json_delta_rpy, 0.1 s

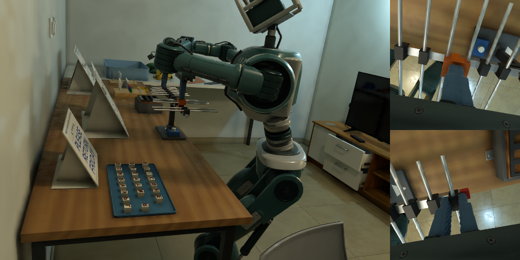R 470 -432 185, 5 2 -100, 37 -93 0, 13. L 335 -91 213, 0 -3 -100, 37 -93 2, 0. Base. Camera 191 1299 509, 5 -95 -30, -99 -9 11

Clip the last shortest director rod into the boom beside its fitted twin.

{"right": {"position": {"x": 0.4, "y": 0.5, "z": -0.5}, "rotation": {"roll": -0.4, "pitch": 0.3, "yaw": 0.0}, "grip": 0.00}}
